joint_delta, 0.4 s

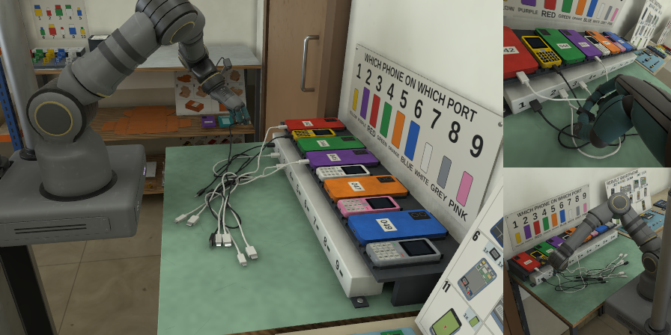R joints 5 48 68 110 95 -88 -12, 428 231 99, 34 16 -93, 42 -91 0, 0, tips 15 30 91, 17 46 92, 6 38 52. Torso joints 565. Base. Camera 297 -776 502, 14 88 -46, 99 -15 1

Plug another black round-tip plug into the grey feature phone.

R513507505488485504475500t501510495i501490493m500500500 B500500500
